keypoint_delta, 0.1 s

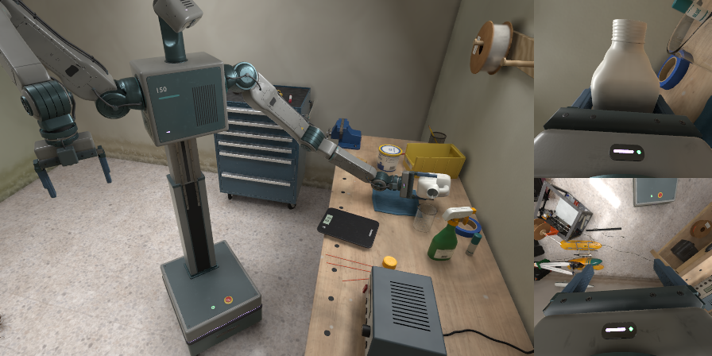R -451 431 625, 0 100 0, 87 0 50, 110. L 685 761 1070, 89 -15 -44, 0 94 -33, 85. Camera 1768, 0 55 83, 100 0 0

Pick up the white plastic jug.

R499500500500500501500500501 L500496501506498510489499477
